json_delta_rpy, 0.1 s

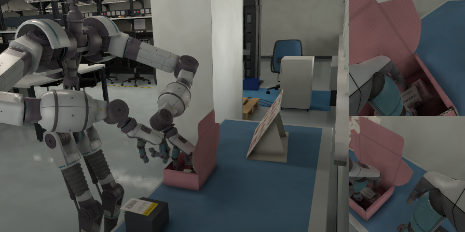R 553 -212 178, -5 20 -98, 97 26 0, 34, tips 21 20 153, 21 96 154, 9 54 93. L 592 -23 43, 0 0 -100, -100 -4 0, 33, tips 21 -21 153, 21 -95 155, 9 -54 92. Base. Camera 1155 -1194 714, -44 85 -30, 90 44 -6

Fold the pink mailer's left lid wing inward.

{"left": {"position": {"x": 0.1, "y": 0.0, "z": 3.6}}}
